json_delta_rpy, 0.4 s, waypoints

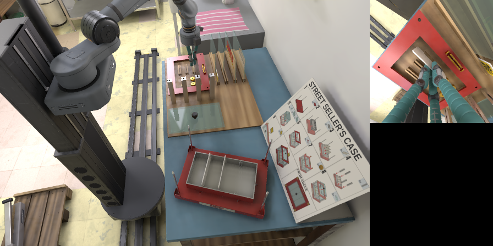R 488 396 55, 0 0 -100, 100 0 0, 8. Base. Camera 444 -698 875, -3 63 -77, 99 -8 -10

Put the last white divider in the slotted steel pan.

{"arm": {"position": {"x": 3.7, "y": -6.8, "z": 146.8}, "grip": 0.00}, "base": {"forward": 0.0, "left": 0.1, "turn_left": 0.0}}
